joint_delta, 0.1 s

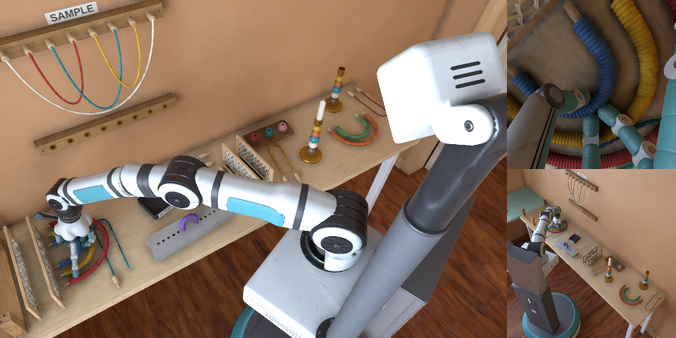R joints -23 80 42 6 52 134, 738 309 16, 6 12 -99, -41 -90 -13, 15, tips 0 -16 147, 111 -36 131, 9 12 147, -9 12 147, -111 -36 131. Torso joints 722. Base. Camera -29 500 1178, 34 -52 -78, -81 -59 4

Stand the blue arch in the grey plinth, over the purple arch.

R500502500502498499485t500503498i502499498m499498499r502498499l498499498 B500500500
